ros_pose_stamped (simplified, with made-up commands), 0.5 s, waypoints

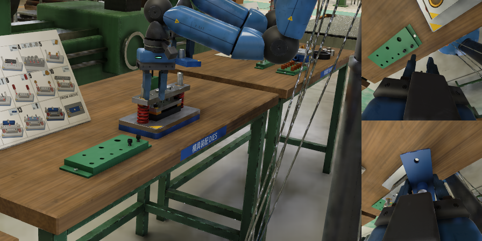R 457 -150 185, -2 6 -100, -77 -64 -3, 56. L 470 202 151, 0 0 -100, -90 -44 0, 31. Base. Camera 203 1577 529, 13 -94 -30, -99 -16 7
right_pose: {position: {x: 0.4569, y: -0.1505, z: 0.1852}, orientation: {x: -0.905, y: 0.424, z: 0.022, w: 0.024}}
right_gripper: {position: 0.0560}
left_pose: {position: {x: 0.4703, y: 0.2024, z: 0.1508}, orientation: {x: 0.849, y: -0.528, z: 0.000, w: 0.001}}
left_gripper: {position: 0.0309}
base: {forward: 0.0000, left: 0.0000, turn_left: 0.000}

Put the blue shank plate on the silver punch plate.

right_pose: {position: {x: 0.4723, y: -0.0569, z: 0.1852}, orientation: {x: -0.693, y: 0.721, z: 0.011, w: -0.002}}
right_gripper: {position: 0.0459}
left_pose: {position: {x: 0.4685, y: 0.2034, z: 0.1514}, orientation: {x: 0.849, y: -0.529, z: -0.002, w: 0.001}}
base: {forward: 0.0005, left: 0.0005, turn_left: 0.000}
